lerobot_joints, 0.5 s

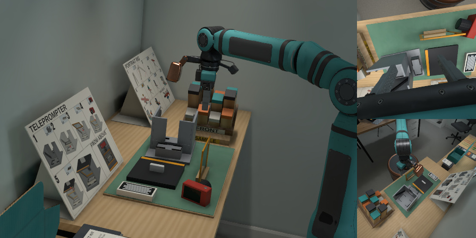R joints 45 -4 97 -1 87 -43, 452 -396 1021, -2 0 -100, 3 100 0, 86. Base. Camera 438 1185 1542, 6 -93 -35, -99 -10 10
{"j1.pos": 45.0, "j2.pos": -3.6, "j3.pos": 97.3, "j4.pos": -0.9, "j5.pos": 87.0, "j6.pos": -43.1, "grip.pos": 79, "forward.pos": 0.0, "left.pos": 0.0, "turn_left.pos": 0.0}

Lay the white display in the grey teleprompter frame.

{"j1.pos": 31.2, "j2.pos": -3.3, "j3.pos": 102.8, "j4.pos": -1.0, "j5.pos": 82.1, "j6.pos": -26.5, "grip.pos": 72, "forward.pos": 0.0, "left.pos": 0.0, "turn_left.pos": 0.0}
